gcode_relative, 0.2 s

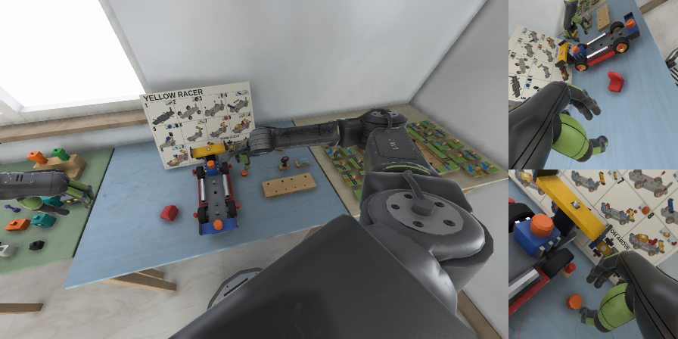R 483 -235 71, 0 1 -100, 100 -6 0, 37, tips 15 21 124, 24 73 125, 6 73 125, -10 40 65, -21 39 59. L 504 251 179, 0 1 -100, -2 100 1, 33, tips 16 -23 124, 24 -70 126, 6 -71 125, -10 -41 66, -21 -39 59. Base. Camera 87 -40 589, 53 -33 -78, -53 -85 0

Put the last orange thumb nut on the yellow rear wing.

T1 G91 G1 X1.0 Y0.9 Z-0.1
T2 G91 G1 X0.0 Y0.0 Z0.0 A0.0 B0.0 C0.0 S32.4
